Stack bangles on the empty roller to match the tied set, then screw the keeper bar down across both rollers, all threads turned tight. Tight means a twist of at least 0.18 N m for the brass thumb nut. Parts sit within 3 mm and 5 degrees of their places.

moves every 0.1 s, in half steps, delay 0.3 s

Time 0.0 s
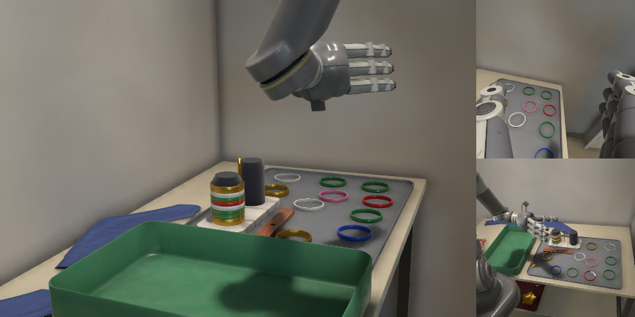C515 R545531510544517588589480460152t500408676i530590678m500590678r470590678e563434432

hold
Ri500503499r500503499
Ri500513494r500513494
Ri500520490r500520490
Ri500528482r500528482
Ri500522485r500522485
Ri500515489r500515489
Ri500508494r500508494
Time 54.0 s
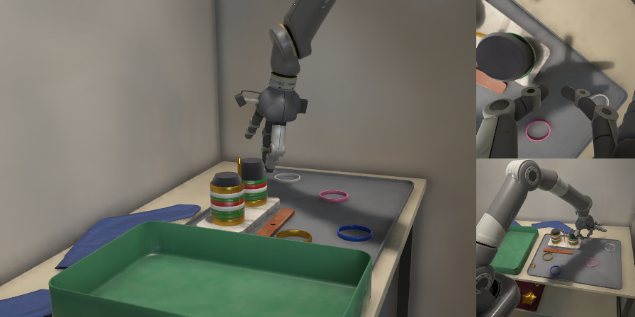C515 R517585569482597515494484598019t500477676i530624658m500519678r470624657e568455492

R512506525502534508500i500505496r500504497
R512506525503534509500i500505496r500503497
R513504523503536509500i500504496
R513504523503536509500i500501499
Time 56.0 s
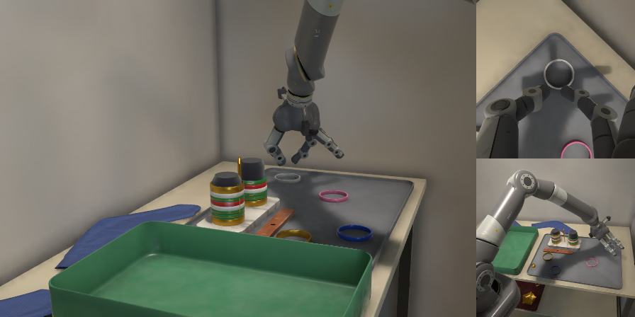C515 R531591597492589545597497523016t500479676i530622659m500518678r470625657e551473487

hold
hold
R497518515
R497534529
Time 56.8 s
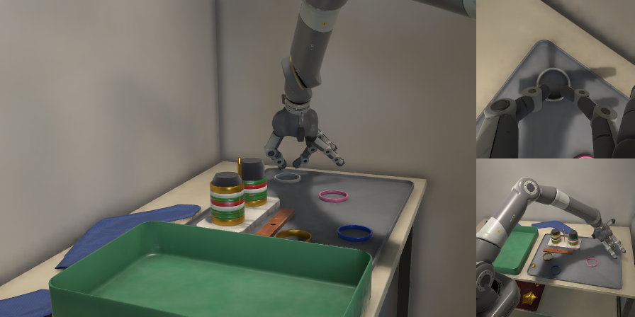C515 R531598604495589546599498515016t500479676i530622659m500518678r470625657e550481491

R500518500
hold
hold
Rt500490501m500509500
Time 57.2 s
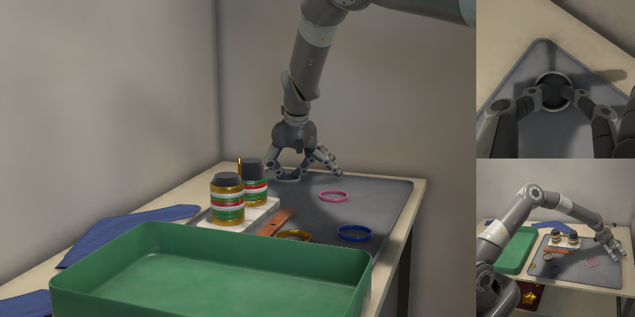C515 R531603605494588547599499515015t500480675i530622659m500518678r470625657e550486493

R503502499500502500500t500486501m500511500
Rt500484501
R498504499t500485501m500509501
Rt500487501m500512502
R499498497t500487501m500515503
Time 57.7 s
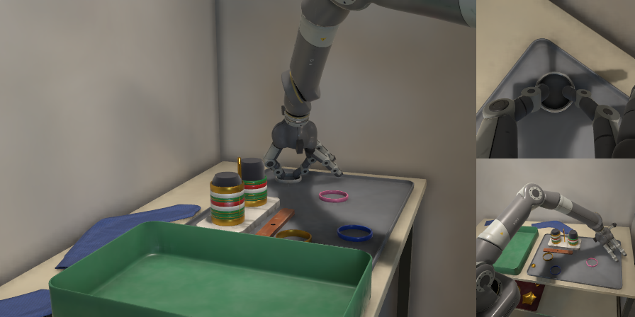C515 R531603605494588547599499514022t500475675i530622659m500521677r470625657e550486493

R497476491500498500500t500487502m500518504
R493454478500496500500t500487502m500520505
R486456452500494500500t500487503m500523505
R478476425498492499500t500486503m500525505
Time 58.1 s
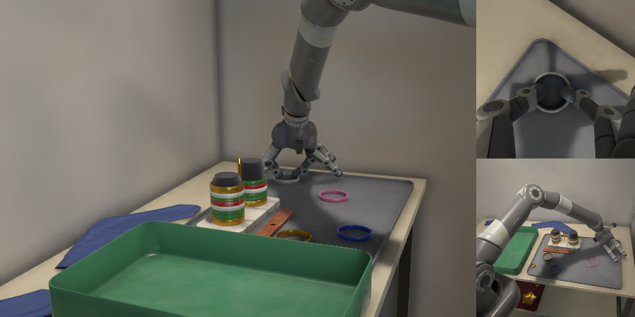C515 R531603605494588547599499514024t500471674i530622659m500518675r470625657e550484492

R473498415498492499500m500527505
R473514415500492500500t500485503m500529505
R482526440501492498500t500484504m500531506
R491530467498492499500t500483504m500533506
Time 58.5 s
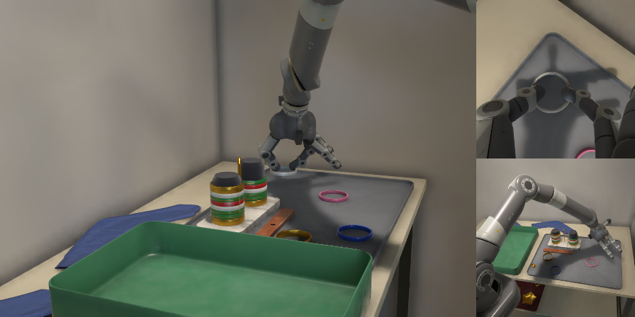C515 R527595592492588546598499520024t500471674i530622659m500518675r470625657e549472483

R496528485t500482504m500535505
R498518492t500480504m500537505
R499510494t500479504m500538505
R499504497t500478504m500540504
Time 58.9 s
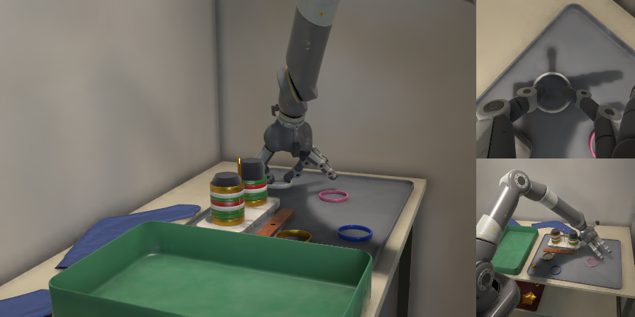C515 R524601581489588546597499525024t500473674i530622659m500520676r470625657e549470482

Rt500477504m500541504
Rt500476504m500543504
Rt500491504i500502498m500519506
Rt500499502m500505503
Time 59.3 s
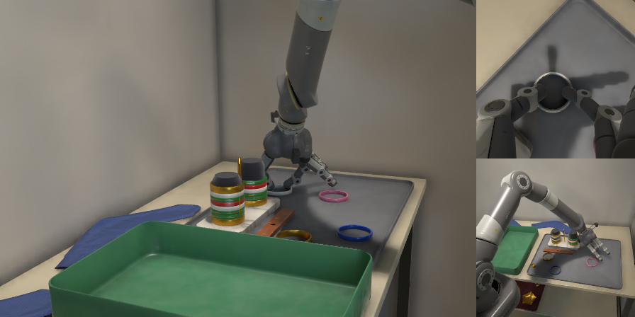C515 R523603580489588545597499525024t500474674i530622659m500521676r470625657e548471482

Rt500501502m500500502
Rm500502501
Rt500502500i500502498m500496499r500498502
Rt500506498i500499501m500491497r500493506
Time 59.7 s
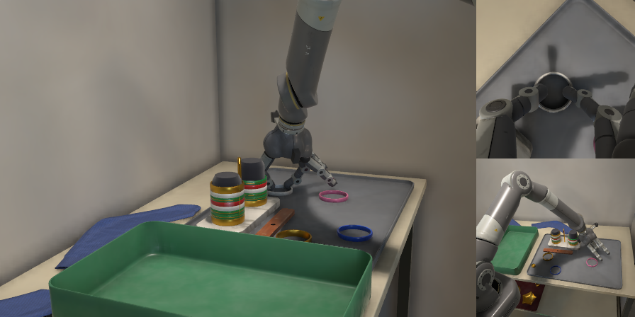C515 R523603580489588545597499525023t500475675i530622660m500522678r470625657e548471482

Rt500508497i500495504m500488496
R501496498499500502500t500506498i500495504r500494505
R506478492494500508500t500496500i500497502m500504500r500499501
R512460486489498512500t500481502i500504496m500523503r500504497
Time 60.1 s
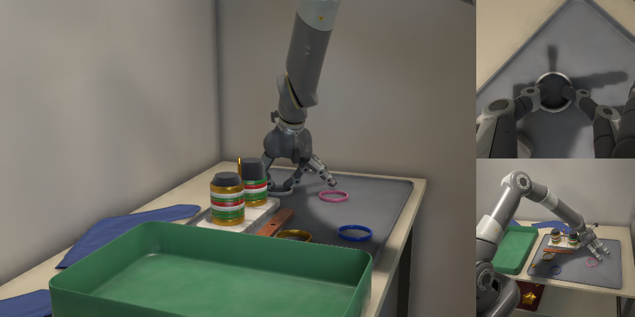C515 R523603580489588545597499525015t500478675i530620661m500516676r470621660e548471482

R513450484486496514500t500471502i500508493m500534504r500506495
R510454485486494514500t500474501i500508493m500529502r500505495
R506472492492496509500m500517501
R502490497t500492500r500503497
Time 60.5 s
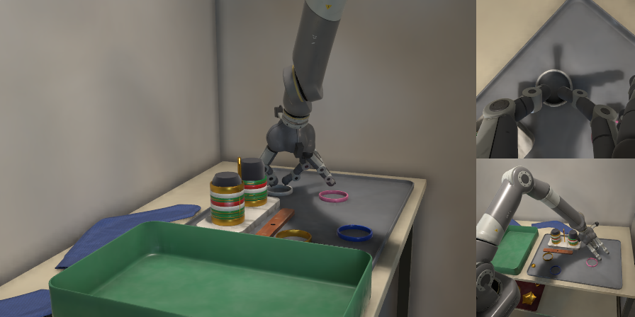C515 R525597577483590541596506526026t500473675i530618663m500523676r470621660e559460487

hold
hold
R498506506491500496500
R493512510484500492500r500504496
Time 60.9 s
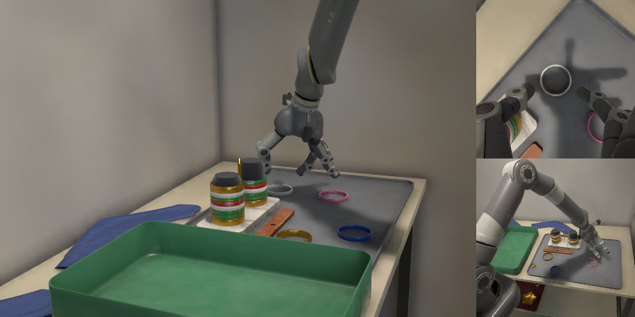C515 R526592575478591536595513528069t500453676i530624657m500545678r470621661e564456489

R488518514478500486500r500504496
R489520517476500482500
R492522516475500481500r500503497
R491524513473500482500
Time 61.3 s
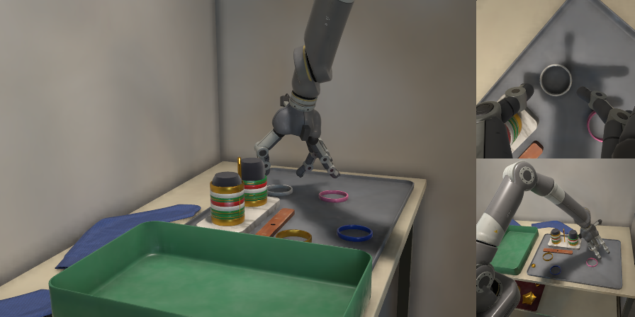C515 R525594577482594528596511527070t500452676i530624657m500545678r470622659e557464488

R492522512477500484500
R494522508480500487500
R498524503487500491500r500503497
R500526500
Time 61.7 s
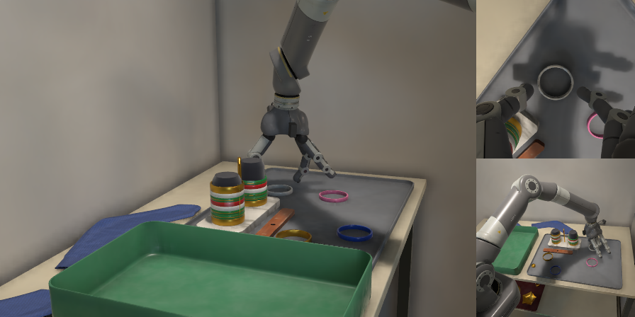C515 R523599580496600509597502525070t500452676i530624657m500545678r470621660e552482494

R500516500
Rr500503497
hold
Rm500501500
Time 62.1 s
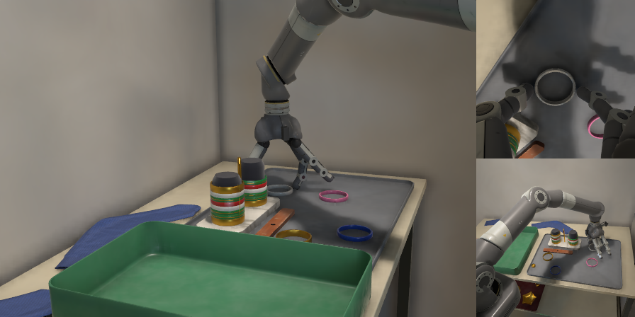C515 R523603580501600501597498525070t500452676i530624657m500545678r470620661e552489497

Rt500504500m500496500r500505495
Rt500505500m500495500
hold
R501506498498502499500t500505500m500495500
Rt500501500m500498500
Rt500503500i500496504m500495499r500503498
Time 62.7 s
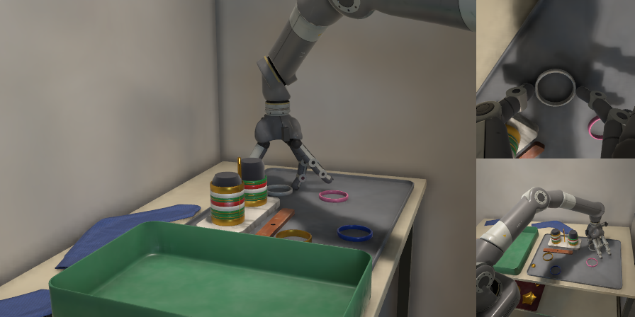C515 R522603580501600501597499525067t500454676i530624657m500544678r470619662e553489498

Ri500494505r500501499
Ri500493506r500499501
R503502499t500504500i500493506
R501476498i500492506r500496503
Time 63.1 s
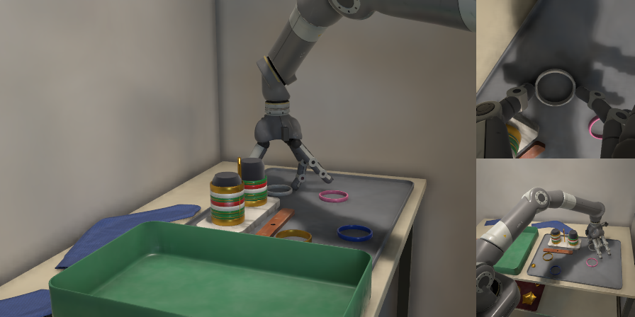C515 R522603580501600500597499525065t500454676i530622659m500542678r470620661e553490498

R499444497501498498500i500495504r500498502
R493418488500496500500i500499501
R488412478500494500500i500499500r500498501
R478416461500492500500i500500499r500498501
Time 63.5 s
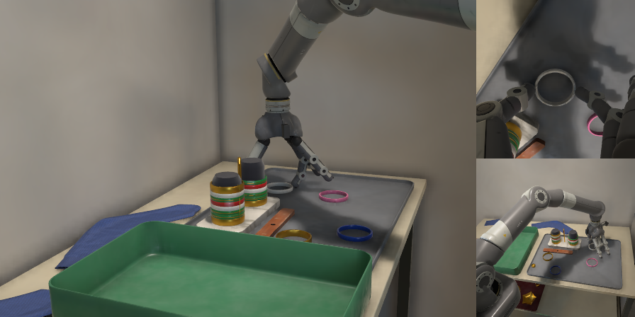C515 R523598580501600500597499525065t500455676i530613666m500543678r470617664e553485497

R469424446498490499500i500501499r500498501
R465428438499490497500i500498501r500496503
R466434436499488497500
R464454432498488499500
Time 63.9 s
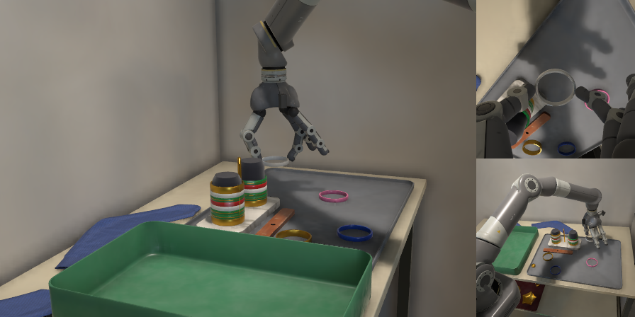C515 R518579572500600500595499531065t500455676i530613666m500543678r470615665e552471488

R464478432500488500500
R465502441500490500500
R473516453498492499500
R482518469498494499500
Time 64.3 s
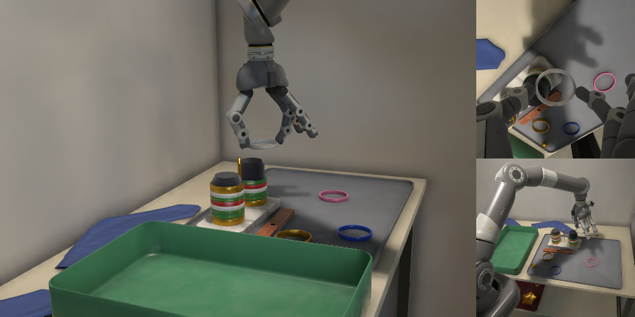C515 R510569557501600501592499539065t500455676i530611667m500543678r470611668e551461476

R489514483
R494508491499498502500
R498504496
hold
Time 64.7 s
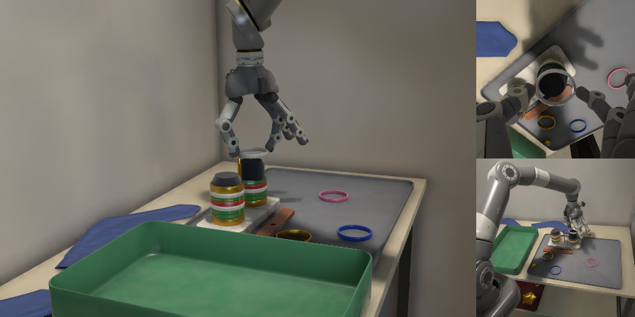C515 R506572550502600501590498543065t500455676i530611667m500543678r470611668e549460471

hold
R499506497
R499516497
R500530500
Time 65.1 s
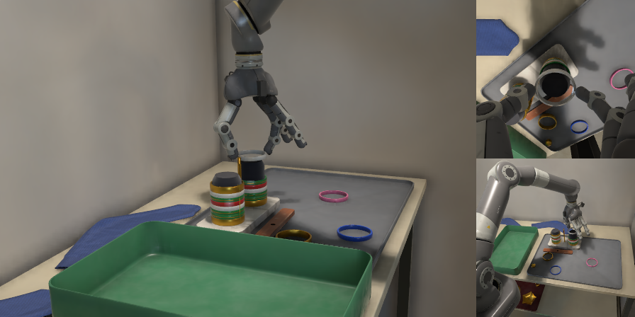C515 R505573549501600500590499544065t500455676i530611667m500543678r470611668e549460472

R500538500
R500542500
R500538500
R500524500
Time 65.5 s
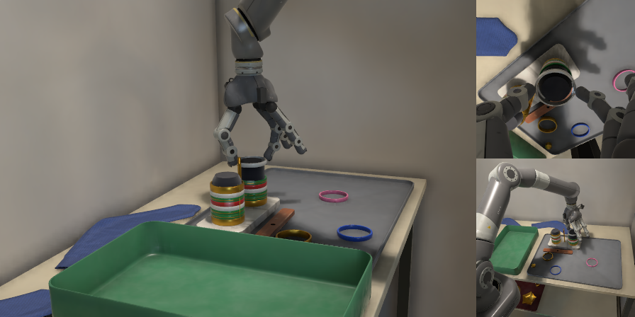C515 R505579549501600500590499544065t500455676i530611667m500543678r470611668e547463473

hold
hold
hold
Rt500502500m500497500
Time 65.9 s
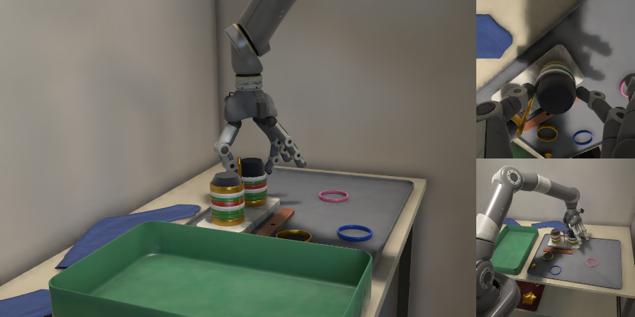C515 R505584549501600500590499544065t500455676i530611668m500543678r470611668e546466474

R500500500500502500500t500501500m500499500
Rt500499500m500501500
Rt500498500m500502500
Rt500497500m500502500
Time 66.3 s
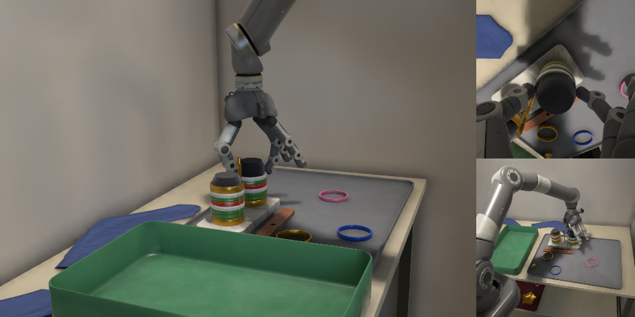C515 R505584549501600500590499543065t500454676i530611668m500543678r470611668e546466474

hold
R502494501t500496500i500501499m500503500r500501499
R502468501t500497500i500507495m500503500r500507495
R501440498500498500500i500510493r500510492
R503426492502492501500i500510493r500510492
R506430487504482505500i500508494r500507494
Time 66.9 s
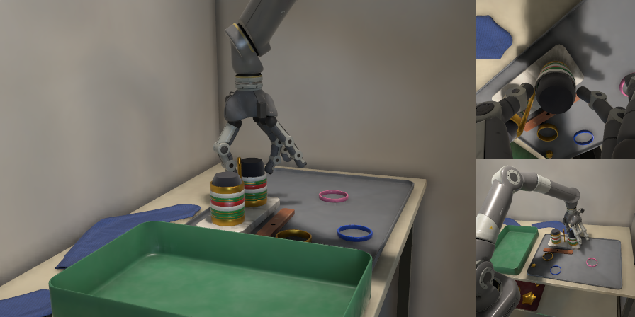C515 R505583549501600500590499543071t500451676i530611667m500546678r470611668e547464473

R512448479504474508500i500505496r500505496
R517468471505468511500
R521488461505466511500i500501499
R526500455505468511500
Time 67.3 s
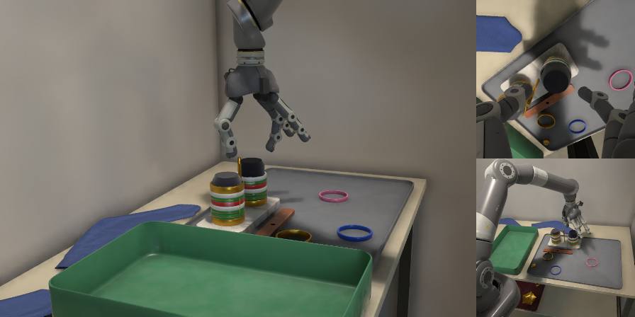C515 R506568547498600503586501552074t500450676i530623659m500547678r470622659e553452468

R528512447505468511500
R532520442507466512500
R534524438507466512500i500502498r500500499
R535524437505468511500
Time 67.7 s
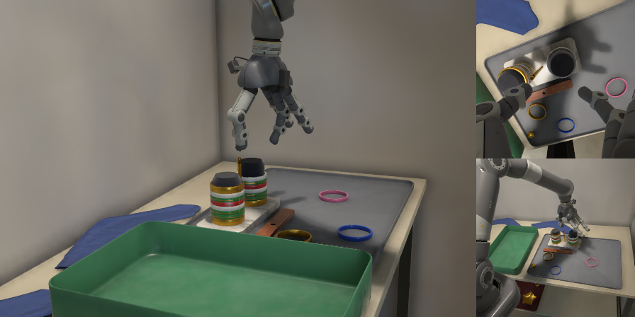C515 R511566538488599505569505572074t500450676i530623658m500548678r470624657e563440464

R535528437505468511500r500501499
R535532437505468511500
R533534440505468511500i500503497
R528534447505468511500
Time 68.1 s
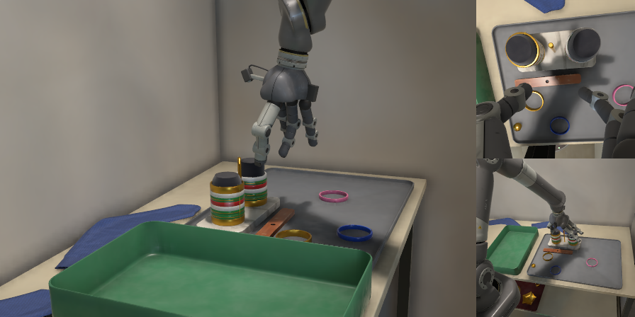C515 R518571524478597506547505588074t500450676i530623659m500548678r470624657e574432464

R523532458503470509500e537500542
R519530467503474509500e534506547
R517530471503478509500e539510557
R516528477503480507500e544516563
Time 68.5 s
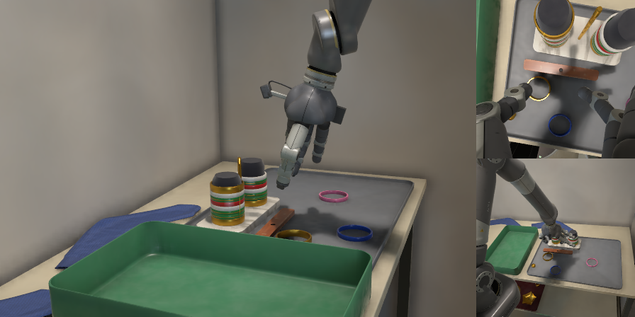C515 R525579511469595504524504597074t500450676i530622659m500548678r470625657e584430471

R512526482501480506500
R509526482501482506500
R509526482503482507500
R511528483503480507500
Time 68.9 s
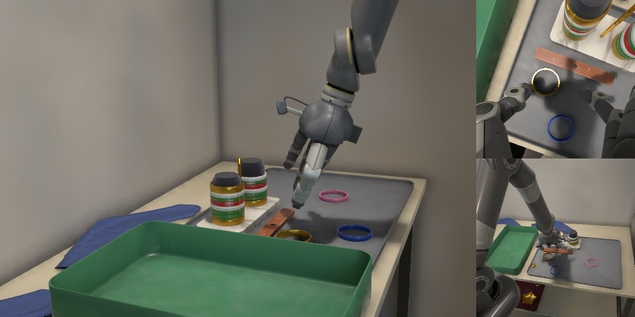C515 R529585505463593501507502600074t500450676i530622659m500548678r470625657e593433484

R509526487503482507500
R503514492501490506500
hold
hold
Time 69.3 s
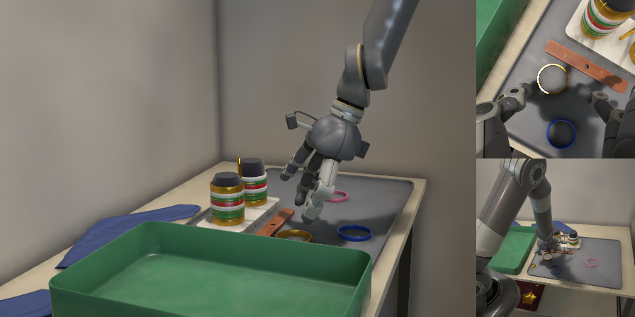C515 R531591501460591497492499600074t500450676i530622659m500548678r470625657e606442501

hold
R487518498
R473534497
R472538498
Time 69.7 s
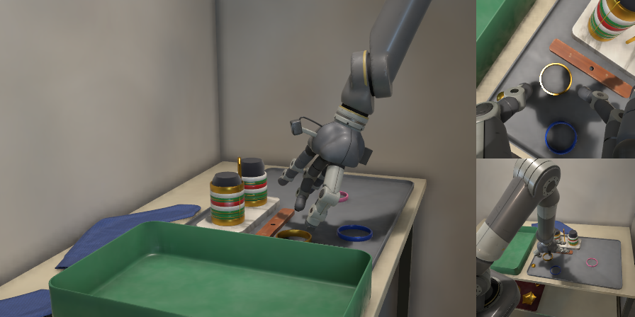C515 R531592501458591496489499599074t500450676i530622659m500548678r470625657e608443503

R484532499e503548538
R493528500e513546538
R497528501e510542531
R498516499e508524517
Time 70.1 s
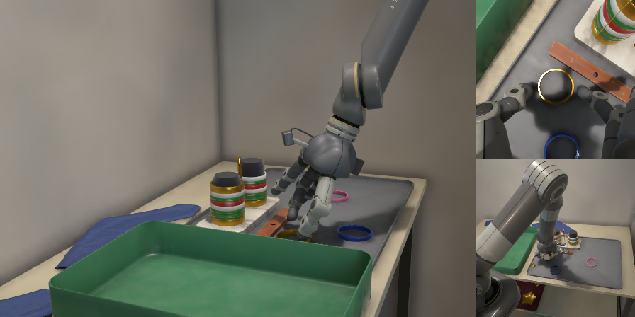C515 R526599500458591496489499599074t500450676i530622659m500548678r470625657e606453511

R500504500e504508505
Re504508505
hold
Rt500504500i500502498m500496500
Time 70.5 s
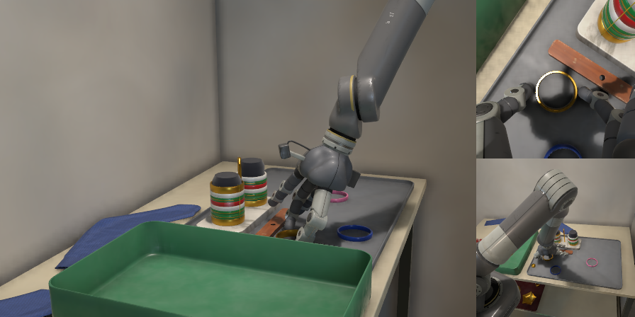C515 R525603500458591496489500599074t500450676i530622659m500548678r470625657e607458514

Rt500512500m500488500
Rt500503500m500496500r500499501
Rt500507499i500499500m500491499r500495504
Rt500508499i500495504m500489498r500493506
Ri500493506r500493506
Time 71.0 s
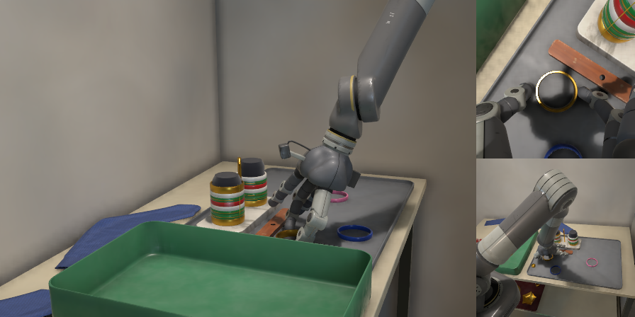C515 R525603500458591495489500599067t500453676i530621660m500543678r470625657e607458514

R499498504t500510499i500494505m500489498r500492506
R500474507i500495503r500492506
R500446507t500510499i500496503r500492506
R498432513503498499500i500498502r500492505
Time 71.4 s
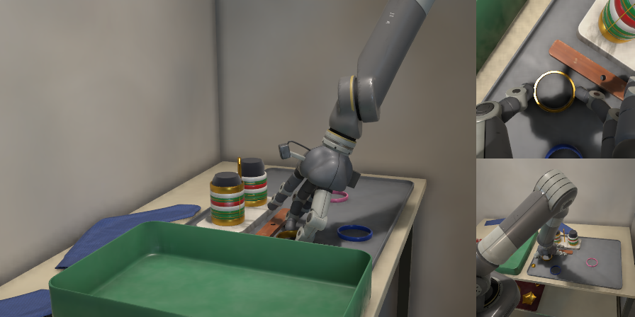C515 R525603500458591495489500599064t500454676i530614666m500541678r470618662e607457514

R494428523500496500500r500492505e444408390
R490428537500496500500m500488499r500493505e450426395
R490430554i500498501r500492504e460446413
R487436570500496500500i500496502r500495503e470470441
